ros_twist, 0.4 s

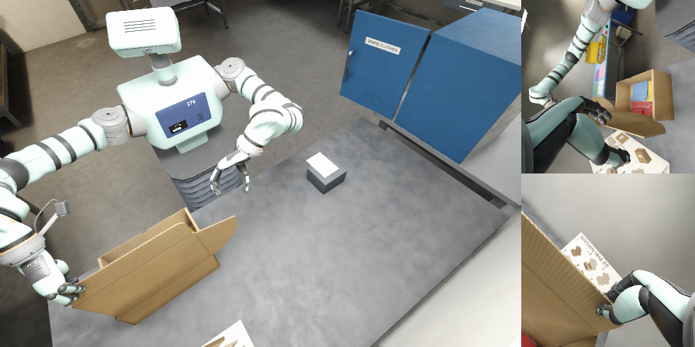R 550 -409 397, 0 0 -100, 100 0 0, 0, tips 13 33 104, 18 42 106, 5 43 105. L 508 -30 374, 40 -27 -88, 50 86 -4, 54, tips 12 -6 104, 18 -73 106, 3 -73 105. Base. Camera 884 -138 925, -54 28 -79, 54 84 -7

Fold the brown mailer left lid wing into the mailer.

right_twist: {linear: {x: 0.000, y: 0.000, z: 0.000}, angular: {x: 0.00, y: 0.00, z: 0.00}}
right_gripper: {position: 0.000}
right_thumb: {thumb_x: 0.000, thumb_y: 0.000, thumb_z: 0.000}
right_index: {index_x: 0.000, index_y: 0.000, index_z: 0.000}
right_middle: {middle_x: 0.000, middle_y: 0.000, middle_z: 0.000}
left_twist: {linear: {x: -0.002, y: -0.005, z: -0.064}, angular: {x: -0.25, y: -0.16, z: -0.59}}
left_gripper: {position: 0.055}
left_thumb: {thumb_x: 0.000, thumb_y: 0.000, thumb_z: 0.000}
left_index: {index_x: 0.000, index_y: 0.000, index_z: 0.000}
left_middle: {middle_x: 0.000, middle_y: 0.000, middle_z: 0.000}
cmd_vel: {linear: {x: 0.000, y: 0.000}, angular: {z: 0.000}}
